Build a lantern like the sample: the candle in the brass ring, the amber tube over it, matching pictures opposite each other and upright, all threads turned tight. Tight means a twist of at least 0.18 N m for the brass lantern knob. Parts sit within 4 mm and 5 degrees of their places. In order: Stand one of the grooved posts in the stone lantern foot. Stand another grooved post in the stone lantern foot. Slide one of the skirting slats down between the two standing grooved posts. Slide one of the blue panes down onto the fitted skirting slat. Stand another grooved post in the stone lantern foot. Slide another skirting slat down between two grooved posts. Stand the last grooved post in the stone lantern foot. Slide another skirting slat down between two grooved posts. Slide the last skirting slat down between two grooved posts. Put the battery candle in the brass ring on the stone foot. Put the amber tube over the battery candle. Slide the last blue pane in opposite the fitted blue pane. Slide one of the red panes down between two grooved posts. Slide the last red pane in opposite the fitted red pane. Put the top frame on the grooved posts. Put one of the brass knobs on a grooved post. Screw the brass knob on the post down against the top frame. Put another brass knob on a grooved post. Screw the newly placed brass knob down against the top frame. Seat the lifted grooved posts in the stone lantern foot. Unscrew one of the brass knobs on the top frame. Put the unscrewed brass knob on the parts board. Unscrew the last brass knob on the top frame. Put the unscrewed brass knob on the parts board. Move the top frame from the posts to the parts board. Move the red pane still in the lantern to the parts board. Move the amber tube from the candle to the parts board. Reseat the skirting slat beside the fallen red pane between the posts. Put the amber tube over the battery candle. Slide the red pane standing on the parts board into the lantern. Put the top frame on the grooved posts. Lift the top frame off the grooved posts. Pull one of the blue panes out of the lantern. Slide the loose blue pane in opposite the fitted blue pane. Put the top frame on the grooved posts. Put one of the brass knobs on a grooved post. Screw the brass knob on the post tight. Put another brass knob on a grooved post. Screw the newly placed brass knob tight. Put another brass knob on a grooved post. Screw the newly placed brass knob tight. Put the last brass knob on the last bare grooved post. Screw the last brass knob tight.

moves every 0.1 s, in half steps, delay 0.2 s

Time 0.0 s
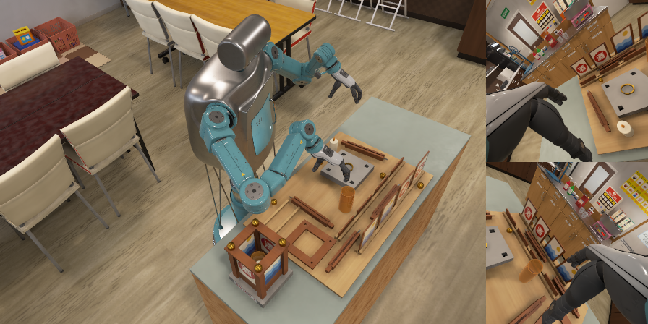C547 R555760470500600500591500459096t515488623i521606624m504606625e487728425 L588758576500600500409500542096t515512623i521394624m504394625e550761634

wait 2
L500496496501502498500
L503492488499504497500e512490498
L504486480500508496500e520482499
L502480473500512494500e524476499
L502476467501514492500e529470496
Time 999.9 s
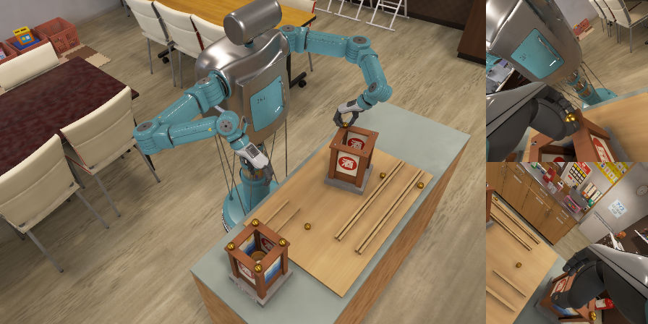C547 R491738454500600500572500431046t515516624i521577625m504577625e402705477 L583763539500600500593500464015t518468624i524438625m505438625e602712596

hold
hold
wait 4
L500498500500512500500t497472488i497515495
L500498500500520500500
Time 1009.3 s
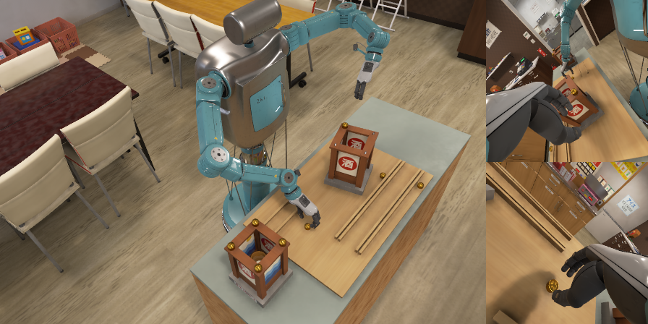C547 R534810455500600500572500431040t515520624i524574625m506574626e453725463 L603745566499600500542500591035t515478624i524428625m506429625e600702654

L514492518500462500500
L514492518500462500500
L512492518500462500500
L513492520500464500500
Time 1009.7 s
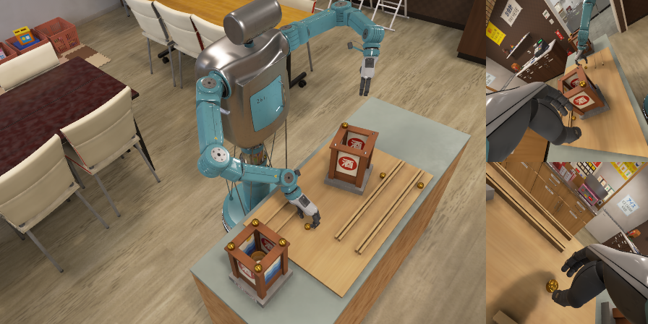C547 R534810455500600500572500431040t515520624i524574625m506574626e453725463 L606744570499600500515500599035t515478624i524428625m506429625e597703662

L513492520500464500500
L514494518500462500500
L514494518500462500500
L514492518500462500500
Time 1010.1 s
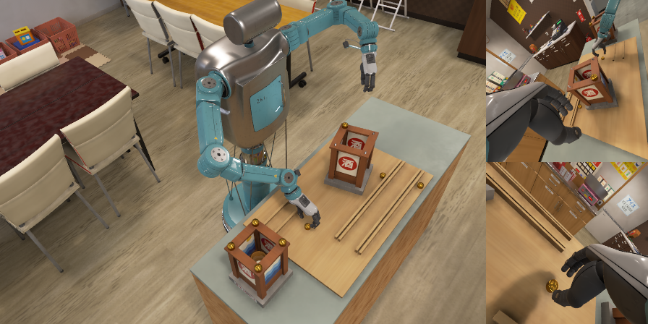C547 R534810455500600500572500431040t515520624i524574625m506574626e453725463 L609742574499600500488500599035t515478624i524428625m506429625e593704667

L514492518500462500500
L512492518500464500500
L512494520500464500500
L513494520500462500500
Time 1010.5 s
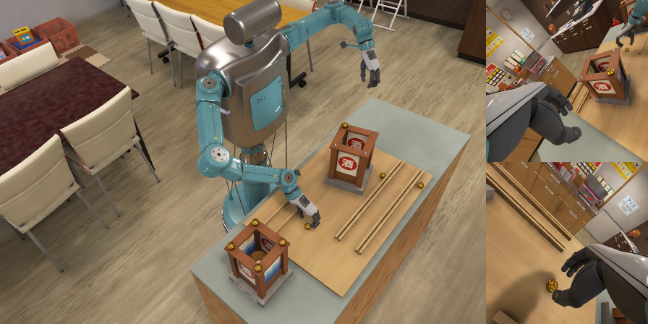C547 R534810455500600500572500431040t515520624i524574625m506574626e453725463 L612741578499600499460500592035t515478624i524428625m506429625e591705671

L514492518500462500500
L512492518500464500500
L511494515500468500500
L507496509500480500500
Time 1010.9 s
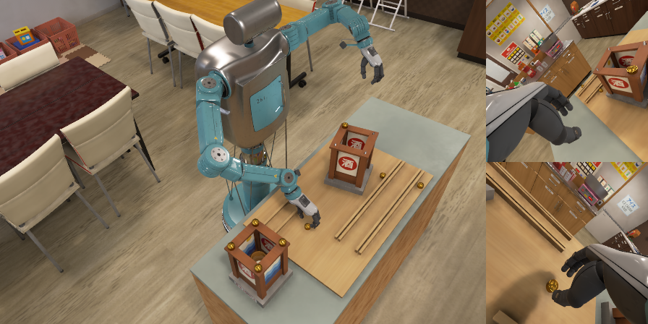C547 R534810455500600500572500431040t515520624i524574625m506574626e453725463 L615739582499600499437500578035t515478624i524428625m506429625e589705672

L503498503
hold
hold
R501520498
R501540498
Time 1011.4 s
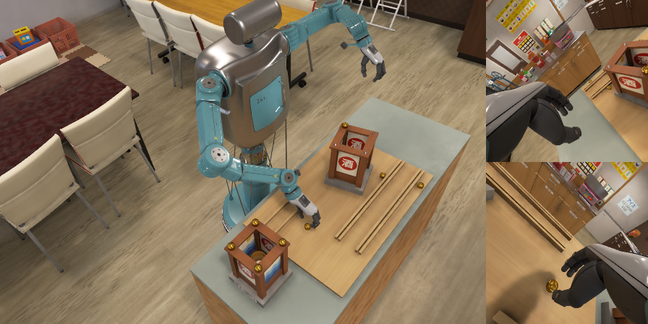C547 R534810455500600500572500431040t515520624i524574625m506574626e453725463 L616738584500600499428500569035t515478624i524428625m506429625e589705673

R500550500
R500544500
R500528500
hold
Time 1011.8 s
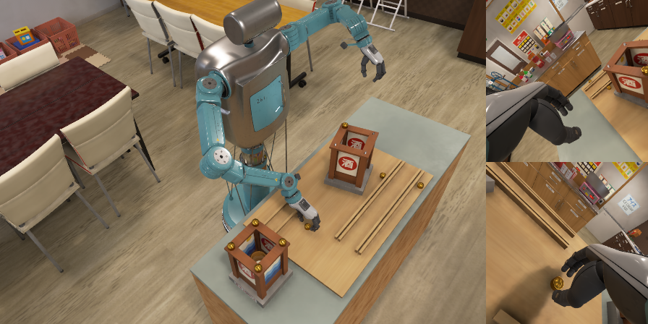C547 R534817455500600500572500431040t515520624i524574625m506574626e455729464 L616738584500600499428500569035t515478624i524428625m506429625e589705673

hold
Rt500503500i500498500m501497500
Rt500505500i500495500m501495500
hold
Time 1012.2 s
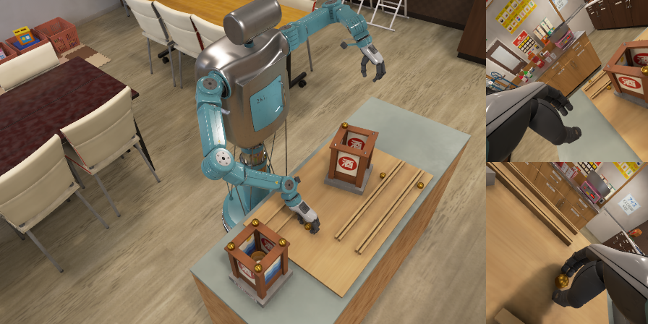C547 R534820455500600500572500431040t515519624i524574625m506573625e456732465 L616738584500600499428500569035t515478624i524428625m506429625e589705673

Rt500505500i500495500m500495500
Rt500505500i500495500m500495500
Rt500506500m500495500
Ri500495500m500494500
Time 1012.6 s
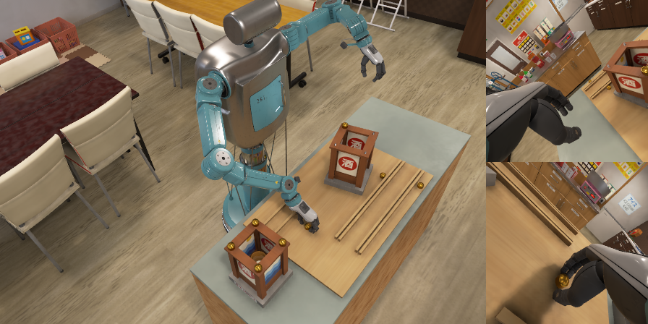C547 R534820455500600500572500431032t515521625i524568625m507568625e456732465 L616738584500600499428500569035t515478624i524428625m506429625e589705673

Rt501507500i500495500m500494500
Rt501508499i500495500m500494499
Rt501508499i500495500m500494499
Rt500509499i500495500m500494500
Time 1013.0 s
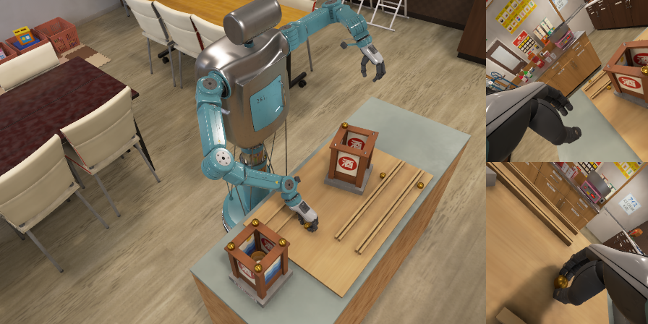C547 R534820455500600500572500431024t515523625i524562625m507561626e456731465 L616738584500600499428500569035t515478624i524428625m506429625e589705673

Rt501507499i500499500m499499500
Rt501515496i499496498m499497498
Rt502522494i498493497m499494496
Rt502523493i498491496m500492495
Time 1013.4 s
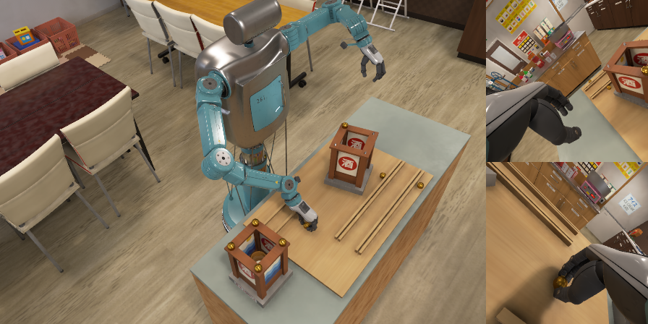C547 R534820455500600500572500431020t515524625i524560626m506558626e456731465 L616738584500600499428500569035t515478624i524428625m506429625e589705673

Ri498489496m500491496
R501502498
hold
hold
